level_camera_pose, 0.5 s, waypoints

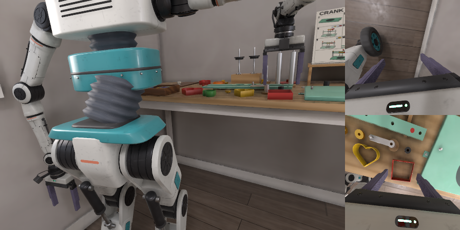R 429 103 777, 0 100 0, 90 0 -43, 103. L -567 628 786, 0 100 0, -95 0 31, 128. Base. Camera 988, -2 26 97, 100 7 0
R607526444500600500590500457103 L358657447500600500405500531128 B500500500

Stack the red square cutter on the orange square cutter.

R607535445
